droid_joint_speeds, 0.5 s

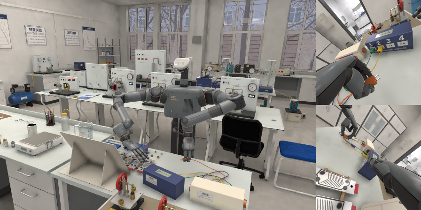R joints 47 80 -62 107 114 -33 -42, 565 -227 92, 9 15 -98, 49 86 17, 28, tips 58 103 74, 33 143 96, 6 153 102, -22 144 97. L joints 88 54 -97 119 -130 75 -66, 468 77 90, 0 -4 -100, -95 -32 1, 18, tips 15 -28 123, 25 -62 125, 6 -63 124, -13 -41 57. Torso joints 682. Base. Camera 1738 170 780, -94 -21 -26, -22 97 2

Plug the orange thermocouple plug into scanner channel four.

[0.00, 0.00, 0.00, 0.00, 0.00, 0.00, 0.00, 0.70, 0.000, 0.000, 0.000, 0.000, 0.000, 0.000, 0.000, 0.000, 0.000, 0.000, 0.000, 0.000, -0.11, -0.87, 0.23, -0.95, 0.31, 0.63, 0.62, 0.97, 0.000, 0.000, 0.000, 0.000, 0.000, 0.000, 0.000, 0.000, 0.000, 0.000, -0.004, -0.002, 0.000, 0.000, 0.000, 0.000]
